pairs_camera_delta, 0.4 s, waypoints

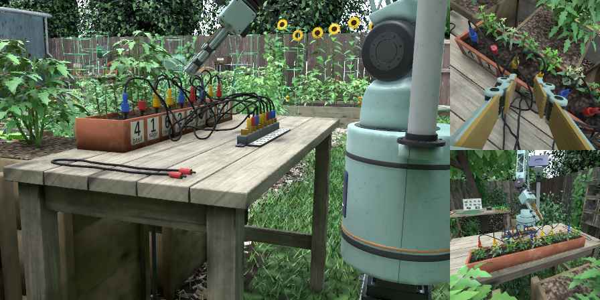R -99 -255 1435, -65 75 12, -10 -25 96, 37. Camera 228, 1 -98 -18

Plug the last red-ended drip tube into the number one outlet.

position x=+22 y=+44 z=-151 rotation rx=+5.5 ry=+21.1 rz=-15.9 grip=+21
